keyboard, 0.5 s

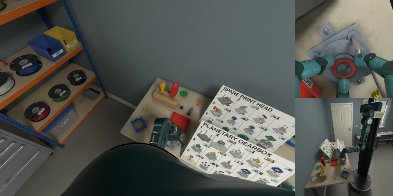R 146 833 261, 1 100 1, -100 1 -2, 36, tips 0 -26 152, 23 13 152, -23 13 152. Base. Camera 872, 0 82 57, 100 0 0

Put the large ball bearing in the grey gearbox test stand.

> f4 s1 i1 q1 x15
